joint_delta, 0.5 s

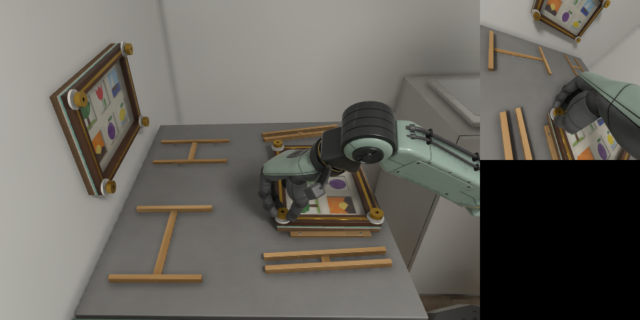R joints -51 18 102 -28 -92 42, 509 395 831, 3 0 -100, 100 3 3, 13, tips 14 39 148, 31 69 149, 9 74 150, -14 52 68. Torso joints 583. Base. Camera 186 765 1306, 63 -52 -58, -66 -75 -4

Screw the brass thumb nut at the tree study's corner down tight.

R472544432414413675487t513523493i498494498m499487494r500500500 B500500500
